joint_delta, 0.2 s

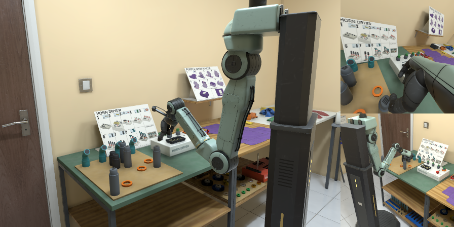R joints 11 4 129 -19 -93 54, 561 -134 162, 35 14 -93, 42 -91 2, 37, tips 20 18 137, 20 95 139, 8 52 90, -13 49 80. Torso joints 609. Base. Camera -232 968 584, 54 -82 -21, -84 -55 -2

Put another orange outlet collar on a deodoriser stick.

R419487529461458539499t500500500i500500500m500500499r500500500 B500500500
